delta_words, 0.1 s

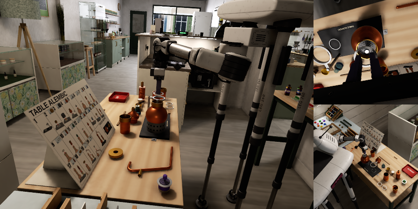R 26 291 960, -1 100 1, -7 1 -100, 18. Base. Camera 511, 2 35 94, 100 -6 0

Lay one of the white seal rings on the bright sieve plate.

R left 1 down 15 near 3 tipaway 0 open 3 B500500500
